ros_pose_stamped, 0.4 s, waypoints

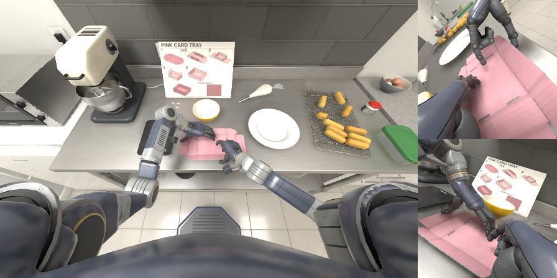R 403 -49 30, 21 43 -88, 93 18 31, 48, tips 15 3 124, 15 90 126, 6 44 74, -10 40 66, -22 39 60. L 488 59 -4, 2 -2 -100, -8 100 -2, 96, tips 15 37 105, 21 -130 107, 3 -131 108, -13 -131 105, -31 -124 85. Base. Head 0 58. Camera 98 1 640, 53 0 -85, 0 -100 0
right_pose: {position: {x: 0.4030, y: -0.0489, z: 0.0302}, orientation: {x: -0.592, y: -0.768, z: -0.240, w: 0.048}}
right_gripper: {position: 0.0483}
right_thumb: {thumb_x: 0.0147, thumb_y: 0.0035, thumb_z: 0.1243}
right_index: {index_x: 0.0146, index_y: 0.0900, index_z: 0.1255}
right_middle: {middle_x: 0.0060, middle_y: 0.0435, middle_z: 0.0741}
right_ring: {ring_x: -0.0097, ring_y: 0.0403, ring_z: 0.0663}
right_little: {little_x: -0.0216, little_y: 0.0392, little_z: 0.0597}
left_pose: {position: {x: 0.4878, y: 0.0588, z: -0.0039}, orientation: {x: -0.040, y: 0.999, z: -0.009, w: 0.008}}
left_gripper: {position: 0.0960}
left_thumb: {thumb_x: 0.0151, thumb_y: 0.0372, thumb_z: 0.1051}
left_index: {index_x: 0.0214, index_y: -0.1302, index_z: 0.1070}
left_middle: {middle_x: 0.0033, middle_y: -0.1315, middle_z: 0.1079}
left_ring: {ring_x: -0.0127, ring_y: -0.1307, ring_z: 0.1045}
left_little: {little_x: -0.0306, little_y: -0.1241, little_z: 0.0846}
base: {forward: 0.0000, left: 0.0000, turn_left: 0.000}
head: {pan: 0.000, tilt: 1.013}

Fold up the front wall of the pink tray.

right_pose: {position: {x: 0.4195, y: -0.0486, z: 0.0453}, orientation: {x: -0.592, y: -0.768, z: -0.239, w: 0.047}}
right_gripper: {position: 0.0484}
right_thumb: {thumb_x: 0.0151, thumb_y: 0.0038, thumb_z: 0.1240}
right_middle: {middle_x: 0.0060, middle_y: 0.0435, middle_z: 0.0742}
right_ring: {ring_x: -0.0097, ring_y: 0.0403, ring_z: 0.0664}
right_little: {little_x: -0.0215, little_y: 0.0392, little_z: 0.0597}
left_pose: {position: {x: 0.4855, y: 0.0592, z: -0.0163}, orientation: {x: -0.040, y: 0.999, z: 0.018, w: -0.002}}
left_thumb: {thumb_x: 0.0151, thumb_y: 0.0362, thumb_z: 0.1054}
left_index: {index_x: 0.0210, index_y: -0.1294, index_z: 0.1075}
left_middle: {middle_x: 0.0019, middle_y: -0.1254, middle_z: 0.1133}
left_ring: {ring_x: -0.0126, ring_y: -0.1304, ring_z: 0.1043}
left_little: {little_x: -0.0309, little_y: -0.1251, little_z: 0.0832}
